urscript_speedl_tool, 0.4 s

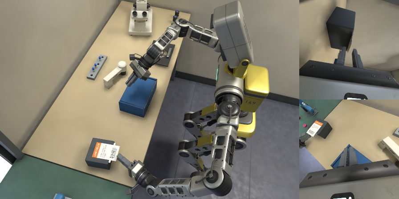R -81 920 771, -60 71 -37, -52 0 86, 5. L -107 1038 418, -77 0 64, 0 -100 0, 20. Base. Camera 1112, 2 81 59, 100 -3 0

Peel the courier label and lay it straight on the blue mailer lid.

speedl(in_tool([0.000, 0.000, 0.000, 0.00, 0.00, 0.00]), a=5) # right
rq_move(238) # right
speedl(in_tool([-0.002, 0.001, 0.051, 0.00, 0.00, 0.00]), a=5) # left
rq_move(208) # left
set_base([0.000, 0.000, 0.000])
